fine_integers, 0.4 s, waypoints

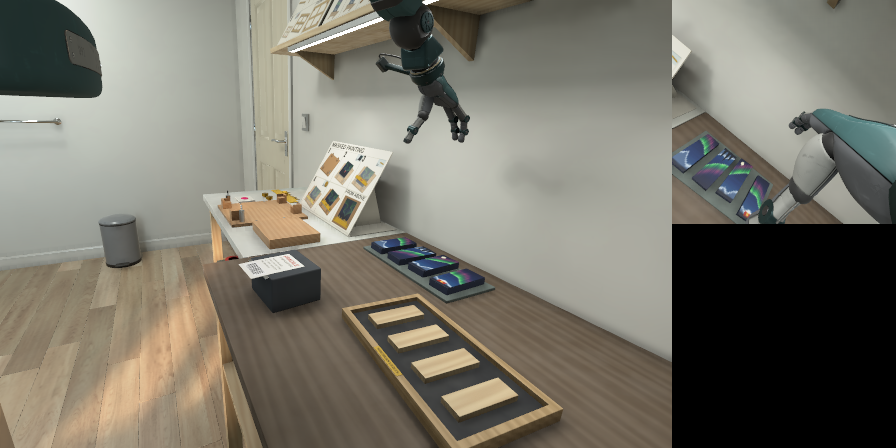R 750 139 328, 2 10 -100, 100 5 2, 96, tips 15 -25 115, 21 119 116, 4 120 117. Base. Camera 206 -468 381, 44 85 -30, 89 -45 3
75035,13921,32767,-21292,-22329,-1296,9600,1549,-2485,11541,2105,11856,11589,395,11973,11726,0,0,0

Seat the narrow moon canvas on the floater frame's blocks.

75071,13870,22653,-21323,-22332,-1296,9600,1541,-2503,11531,2101,11900,11597,396,11952,11719,-19,0,2
